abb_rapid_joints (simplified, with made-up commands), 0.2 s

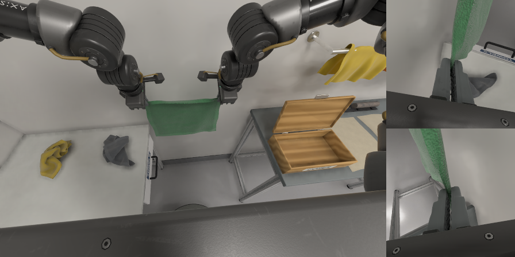R joints 118 20 -115 120 -68 -8 -82, 535 -150 1140, 41 0 -91, 91 -1 41, 5. L joints 117 20 -113 119 -70 -8 97, 537 145 1140, 41 0 -91, -91 0 -41, 4. Torso joints 846. Base. Head -5 55. Camera 126 -6 1530, 57 -5 -82, -9 -100 0
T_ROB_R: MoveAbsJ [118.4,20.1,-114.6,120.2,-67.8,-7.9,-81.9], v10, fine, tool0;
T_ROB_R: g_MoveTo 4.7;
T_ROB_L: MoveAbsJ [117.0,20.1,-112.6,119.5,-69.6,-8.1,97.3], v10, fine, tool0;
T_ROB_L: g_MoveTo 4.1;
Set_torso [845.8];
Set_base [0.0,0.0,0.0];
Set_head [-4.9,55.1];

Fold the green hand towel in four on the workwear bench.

T_ROB_R: MoveAbsJ [118.7,20.1,-114.5,120.9,-68.0,-8.0,-81.1], v150, fine, tool0;
T_ROB_R: g_MoveTo 4.3;
T_ROB_L: MoveAbsJ [117.3,20.1,-112.5,120.2,-69.8,-8.2,97.9], v150, fine, tool0;
T_ROB_L: g_MoveTo 0.0;
Set_base [22.2,0.0,0.0];
Set_head [-4.8,55.0];
